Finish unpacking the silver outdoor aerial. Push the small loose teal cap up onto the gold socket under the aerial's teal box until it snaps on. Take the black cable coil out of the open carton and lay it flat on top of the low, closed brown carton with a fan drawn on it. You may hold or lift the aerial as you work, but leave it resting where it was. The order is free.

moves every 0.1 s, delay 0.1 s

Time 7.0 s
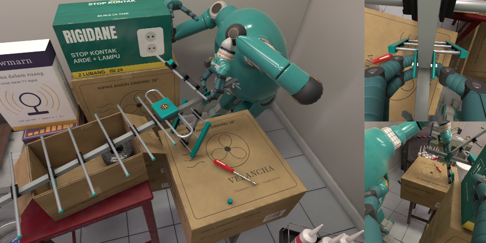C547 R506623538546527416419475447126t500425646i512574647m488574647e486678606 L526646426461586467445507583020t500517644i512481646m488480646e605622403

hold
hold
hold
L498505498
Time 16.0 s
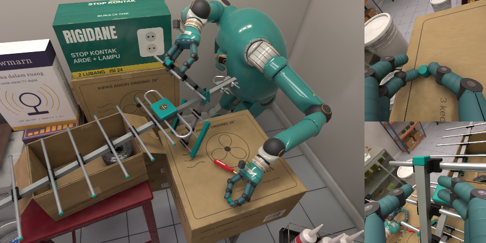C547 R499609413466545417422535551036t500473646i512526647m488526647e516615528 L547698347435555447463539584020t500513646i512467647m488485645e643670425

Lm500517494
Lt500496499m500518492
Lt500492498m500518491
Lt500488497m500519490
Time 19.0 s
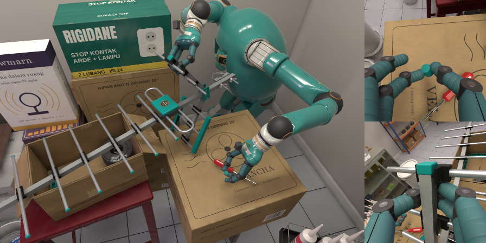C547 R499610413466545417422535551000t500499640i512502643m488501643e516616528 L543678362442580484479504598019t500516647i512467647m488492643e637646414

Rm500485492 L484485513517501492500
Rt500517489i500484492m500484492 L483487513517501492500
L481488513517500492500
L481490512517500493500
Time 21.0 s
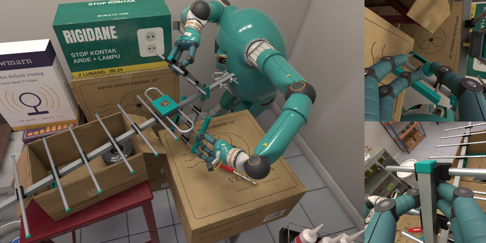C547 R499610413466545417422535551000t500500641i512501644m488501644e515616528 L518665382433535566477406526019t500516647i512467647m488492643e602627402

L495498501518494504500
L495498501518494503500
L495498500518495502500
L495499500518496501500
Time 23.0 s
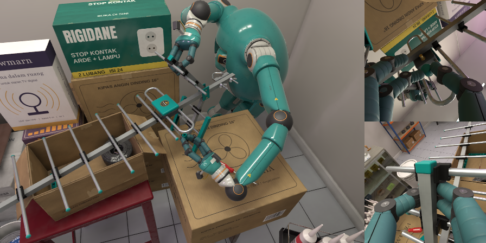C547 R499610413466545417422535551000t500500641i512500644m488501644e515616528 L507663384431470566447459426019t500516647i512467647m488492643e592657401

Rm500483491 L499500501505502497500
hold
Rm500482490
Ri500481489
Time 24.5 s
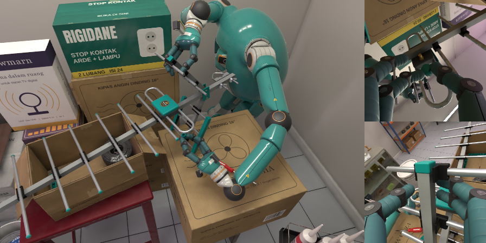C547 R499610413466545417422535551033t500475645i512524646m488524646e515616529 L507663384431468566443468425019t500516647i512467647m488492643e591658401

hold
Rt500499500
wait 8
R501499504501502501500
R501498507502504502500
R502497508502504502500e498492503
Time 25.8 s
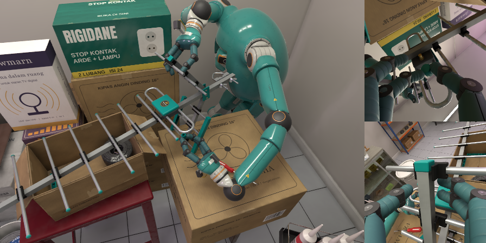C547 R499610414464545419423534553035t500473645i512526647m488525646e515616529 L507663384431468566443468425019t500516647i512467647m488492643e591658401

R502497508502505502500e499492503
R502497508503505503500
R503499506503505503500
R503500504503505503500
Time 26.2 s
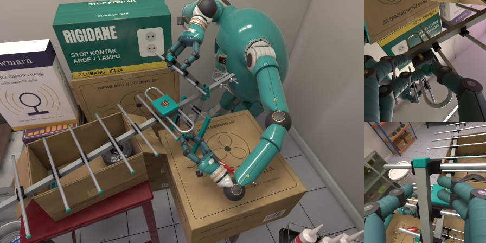C547 R500609418456547423425529560035t500473645i512526647m488525646e515613530 L507663384431468566443468425019t500516647i512467647m488492643e592658401

R504500502503506503500
R504500502503506503500
R504501502503506503500
R503501502503506503500
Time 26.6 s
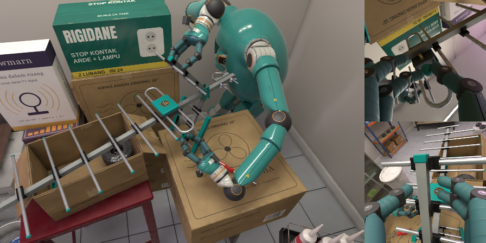C547 R501609419448548429430523567035t500473645i512526647m488525646e519611528 L507663384431468566443468425019t500516647i512467647m488492643e592658401

R503500502503505503500
R503500502503505503500
R503500503503505502500
R502500502
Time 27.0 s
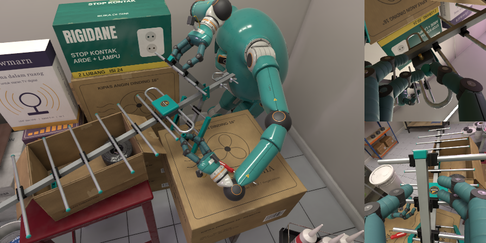C547 R502609420440548436434517574035t500473645i512526647m488525646e524609526 L507663384431468566443468425019t500516647i512467647m488492643e592658401

R501500501500501501500
R500500500
hold
Rt500504500i500496500m500497500
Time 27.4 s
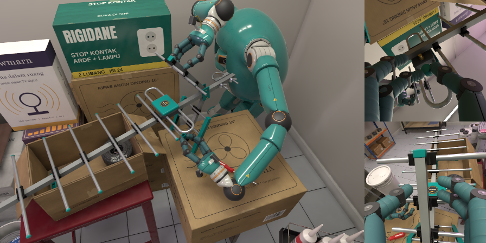C547 R502609421439548437436516575035t500473645i512526647m488525646e525608526 L507663384431468566443468425019t500516647i512467647m488492643e592658401

R501500499t500512500i500488500m500489500 L498499503501500501500
Ri500488500m500489500 L497499506502500502500
Rt500510500i500493500m500489500 L496499508502500502500
Rt500506498i500496498m500497499 L496499508502500502500
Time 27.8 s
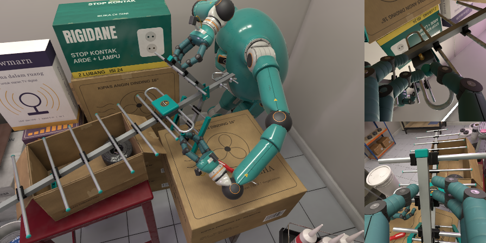C547 R503609420439548437435516575016t500483646i512516647m488516646e526608525 L506662386432466565443468424019t500516647i512467647m488492643e592658401

Rt500514493i500490495m500491496 L496498508503500503500
Rt500524486i500482491m500483491 L496498509503500503500
Rt500525485i500481491m500481490 L496498509502500502500
Rt500527485i500478491m500478490 L496499508502500502500
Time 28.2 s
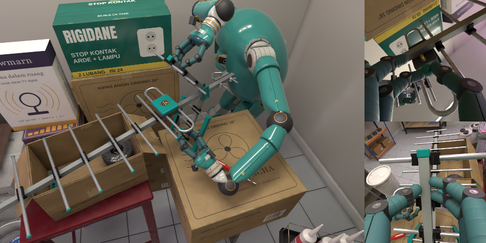C547 R502609420439548437436516575010t500487644i512513645m488514645e526608525 L504662390433461564445469423019t500516647i512467647m488492643e593659402

Rt500526485 L496499508502500502500
R500500500 L496498508502500502500e501499500
Ri500479490 L496498508502500502500
L497498507502500502500
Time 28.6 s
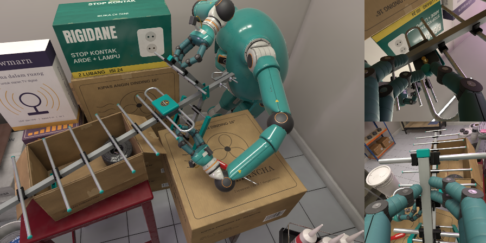C547 R503609420439548437436516575009t500487644i512513646m488513645e526608525 L503661393435457562446469422019t500516647i512467647m488492643e594660402

R500501500 L498500504
R500502500
hold
R500503500
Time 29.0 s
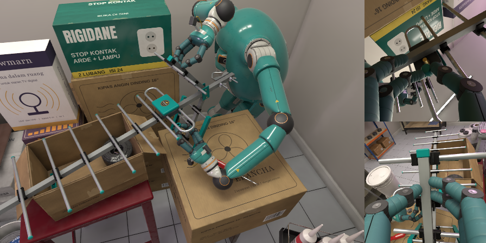C547 R503609420439548437436516575009t500487644i512513645m488513645e526608525 L502660394435455562446470421019t500516647i512467647m488492643e594660402

hold
R500502500501500499500
hold
hold
L497500505500499500500
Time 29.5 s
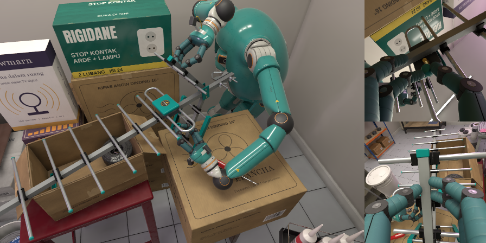C547 R503609420439548437436516575009t500487644i512513645m488513645e526608525 L502661394435455562446470421019t500516647i512467647m488492643e594660402

L493499510499498501500
L492499511498497501500
L491499511
L492499511499498500500
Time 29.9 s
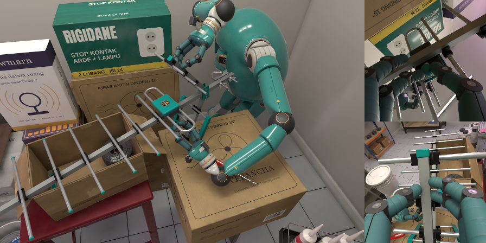C547 R503609420439548437436516575009t500487644i512512645m488513645e526608525 L500660398434455561448468420019t500516647i512467647m488492643e596660402

L493500510498498500500
L496500506
L498500502
hold
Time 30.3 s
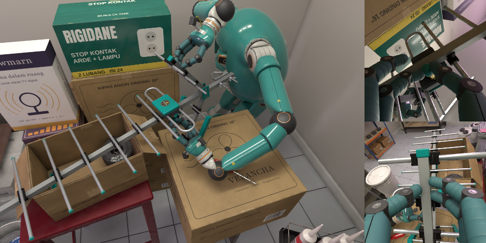C547 R503609420439548437436516575009t500487644i512512645m488513645e526608525 L497660402433457560450467420019t500516647i512467647m488492643e597660402

hold
L499497500
L499495500
hold
hold
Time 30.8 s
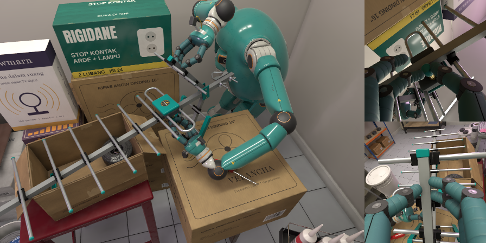C547 R503609420439548437436516575009t500487644i512512645m488513645e526608525 L496659402433457560450467420019t500516647i512467647m488492643e596659402

hold
L500498500
L499497500
L499497499
L499497499
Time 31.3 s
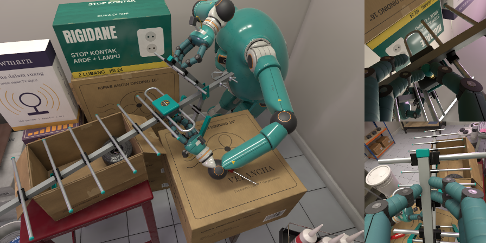C547 R503609420439548437436516575009t500487644i512513645m488513645e526608525 L496658402433457560450467420019t500516647i512467647m488492643e597658402

L499496500
L499495500
hold
hold
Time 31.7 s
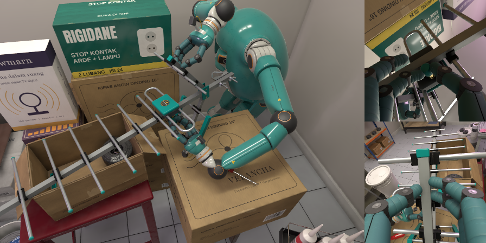C547 R502609420439548437436516575009t500487644i512513645m488513645e526608525 L496658402432457560450467420019t500515647i512467647m488492643e597658402

hold
Rt500525486i500478490 L500500501
L501503501
L501504500
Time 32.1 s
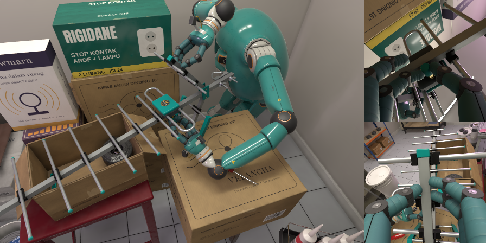C547 R503609420439548437436516575009t500487644i512513645m488513645e526608525 L496658402433457560450467420019t500515647i512467647m488492643e597658402

L501505500500499500500
L501505499
hold
L500501499
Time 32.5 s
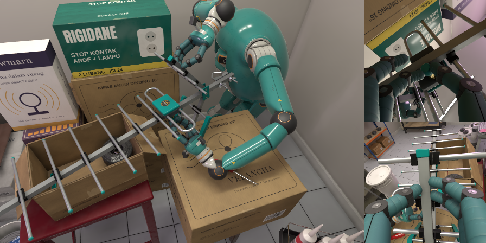C547 R503609420439548437436516575009t500487644i512512645m488513645e526608525 L497659401432456559451466419019t500515647i512467647m488492643e597659402

hold
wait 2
L500499499
L499498499
L499497500
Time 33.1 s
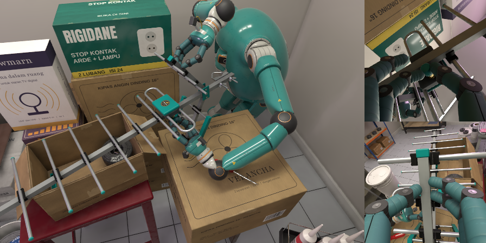C547 R503609420439548437436516575009t500487644i512512645m488513645e526608525 L497659401432456559451466420019t500515647i512467647m488492643e597659402

L499497500
L500498500
L500498500
L499498500
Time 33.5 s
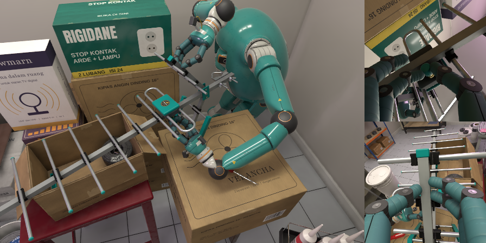C547 R503609420439548437436516575009t500487644i512512645m488513645e526608525 L497658401432456559451466420019t500515647i512467647m488492643e597658402

hold
hold
L500500500
hold
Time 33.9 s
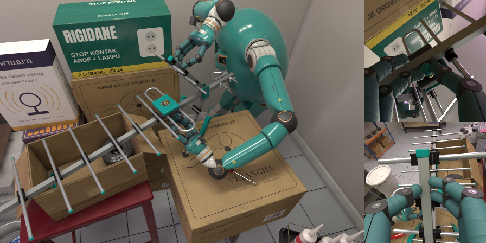C547 R503609420439548437436516575009t500487644i512512645m488513645e526608525 L496657401432456559451466420019t500515647i512467647m488492643e597658402

Lt500496497
L500498500t500494496
L499497500t500493495
L499496499t500487494
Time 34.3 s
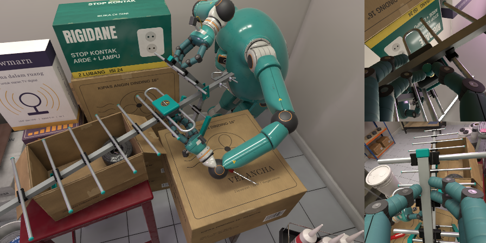C547 R503609420439548437436516575009t500487644i512512645m488513645e526608525 L497657401432456559451466420021t500518647i512467647m488494642e597658402

L499496499t500482492
hold
hold
hold
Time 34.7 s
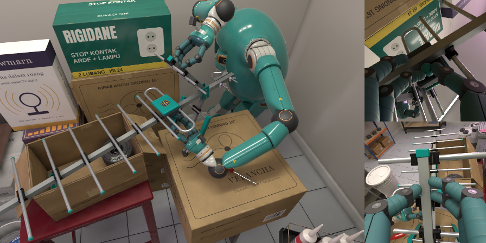C547 R503609420439548437436516575009t500487644i512512645m488513645e526608525 L496656401432457559451466420019t500516646i512467647m488493643e597657401

hold
Lt500494500i500506501
Lt500492500i500513497
Lt500492501i500513497
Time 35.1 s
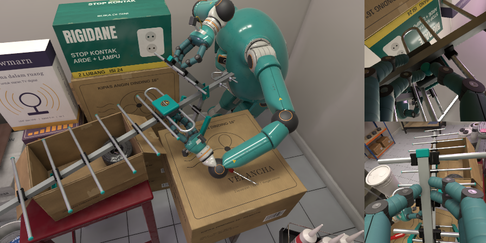C547 R503609420439548437436516575009t500487644i512512645m488513645e526608525 L496656401432456559451466420018t500516646i512470647m488493643e597657401

Lt500489499i500513497
Lt500485495i500511497
Lt500484492i500510497
Lt500486493i500510497
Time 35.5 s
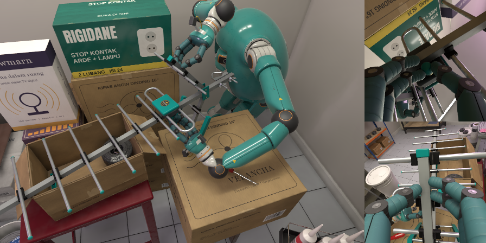C547 R503609420439548437436516575009t500487644i512512645m488513645e526608525 L496656401432456559451467419010t500516648i512486643m488493644e597657401

hold
hold
L499499500
L499498500
L499497500
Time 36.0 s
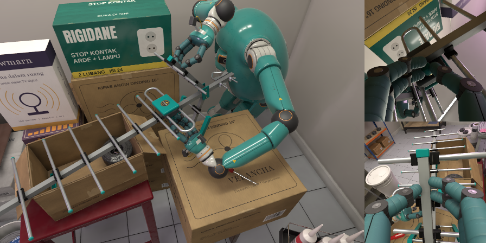C547 R503609420439548437436516575009t500487644i512512645m488513645e526608525 L496656401432456559451466420005t500515647i512494641m488492644e597657401

L499495501
L499493501
L499492500e498492498
L499492501e497493498
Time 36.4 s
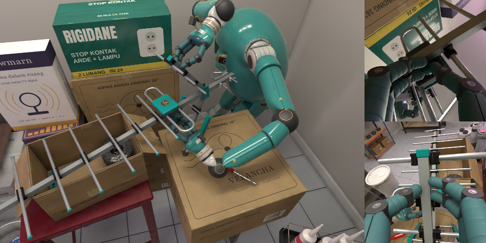C547 R502609420439548438436516575009t500487644i512512645m488513645e526608525 L496655401432457559451467419004t500514647i512494641m488492644e597656401

L499492502
L499493502
hold
hold
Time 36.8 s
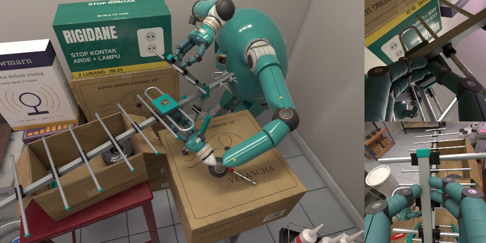C547 R502609420438548438436516575009t500487644i512512645m488513645e526608525 L496654401432457559451467419004t500514646i512494641m488492644e597654401

L499493502
L499492502
hold
Lt500499499
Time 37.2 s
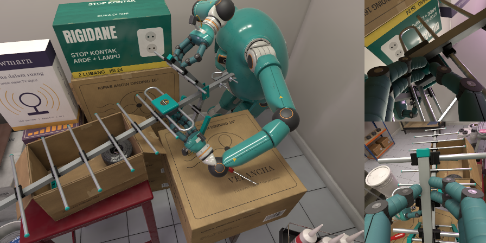C547 R502609420438548438436516575009t500487644i512512645m488513645e526608525 L496653401432457559451467419004t500514646i512494641m488491644e597654401

L500494502t500498499
L500496502t500496498i500501500
L500499502t500493498m500517491
L500501502
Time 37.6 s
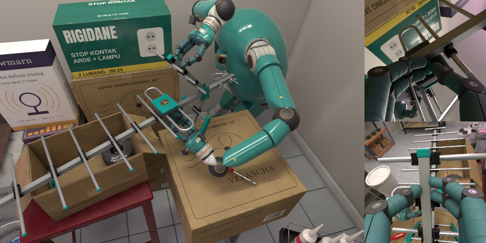C547 R502609420438548438436516575009t500487644i512512645m488513645e526608525 L496653401432457559451467419005t500516646i512494641m488493643e597654401

L500502501500501501500
Rt500525487i500478489m500478489 L500503501
L500504502
hold
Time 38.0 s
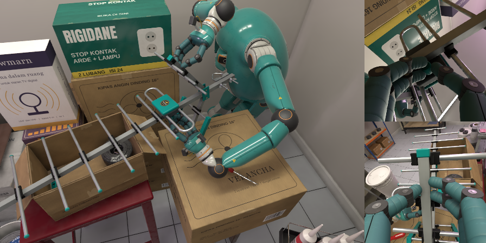C547 R503609420438548437436516575009t500487644i512512645m488513645e526608525 L496654401433456559451467420005t500517646i512495641m488494643e597656401

R500503500 L500503501
hold
hold
Lt500508500m500495501
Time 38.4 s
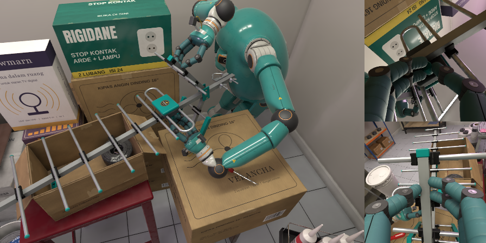C547 R503609420439548437436516575009t500486644i512512645m488513645e526608525 L496655401433456559451467420006t500517647i512495641m488494643e597656401

Lt500508499m500494499
Lt500506497
Lt500509499m500494499
Lt500513500m500492501
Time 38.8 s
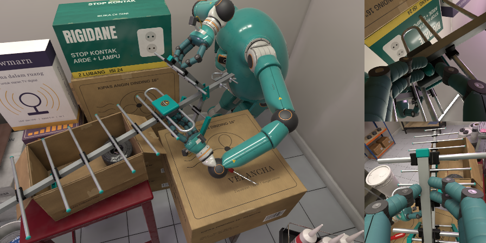C547 R503609420439548437436516575009t500486644i512512645m488513645e526608525 L496655401433456560451467420015t500524646i512495641m488490642e597656401

Lt500516501m500491501
Lt500518501m500490502
Lt500520501m500492502
Lt500519500m500495501
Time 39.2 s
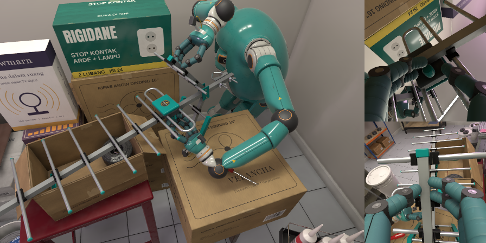C547 R503609420439548437436516575009t500486644i512512645m488513645e526608525 L496656401433457560450467420029t500534645i512495641m488481643e597656401

Lt500512500
Lt500496501
Lt500490501
Rt500520491i500484493m500484493 L500502499t500488499i500478505m500488502
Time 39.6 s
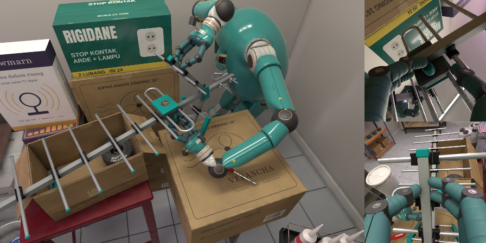C547 R503609420439548437436516575009t500486644i512512645m488512645e526608525 L496655401433456560451467420045t500547646i512495641m488476644e597656401

R499502499t500507497i500494498m500494498 L506507495i500469506
R497501499t500499500i500501500m500501500 L513512490t500493499
R496500498t500498500i500502500m500502500 L521510481499499500500
R496500498t500498500i500504500m500503500 L527506475497498500500t500501500i500495500
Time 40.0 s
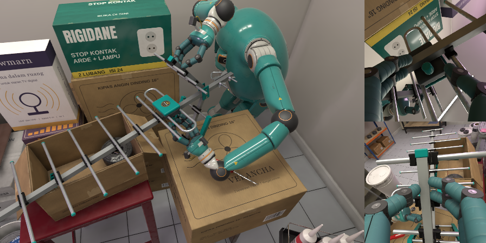C547 R503609420439548437435516575012t500484645i512512645m488513645e526608525 L499658399433456560451466420052t500536645i512470646m488466646e597657401

Rt500497500i500504500m500504500 L531500477491496500500
R500498502t500488500i500512501m500511501 L532497483486495500500
R507493509t500487500i500512501m500511501 L530496490484495499500
R513490516501499500500t500491500m500509501 L529496495483497499500e515463500
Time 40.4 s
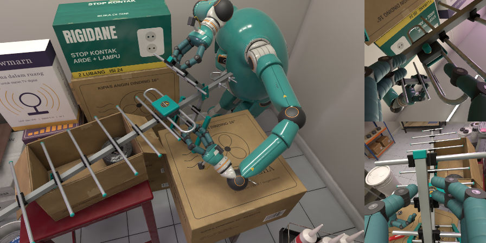C547 R502609420439548437436516575023t500479645i512518646m488518646e527608525 L512659389429464561455457422055t500537645i512465647m488465646e603651401

R515490523504494502500t500497500 L526494500482500499500
R512493528507488503500 L522491503482502500500
R510496531508485503500t500501500i500501500e466500522 L517489505482505500500
R509499532509484503500e469500523 L514489506483506500500
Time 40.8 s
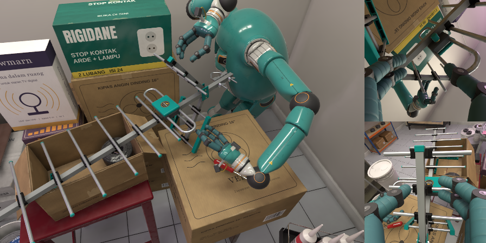C547 R508605429443550435429510569040t500470645i512527646m488527647e517607531 L524656388428482567456438435055t500537645i512465646m488465646e608635402

R509501533509484504500 L512489507484507500500
R509502534509484504500 L511489508484507499500
R509502537509484504500 L509489510483508499500
R511502539509483505500 L509490511484508500500
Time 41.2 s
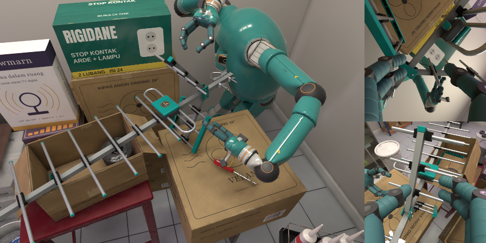C547 R512605443457556429414498551039t500471645i512527646m488527647e504609540 L529652391435502576450425458055t500537645i512465646m488465646e611628403

R511503542508483504500e477504525 L509490512484507500500
R510504545508483504500e477505528 L510491513483507499500e513496504
R507505549507483503500 L510491514483507499500e512495504
R504505552506483501500 L509491515484507499500e512497504
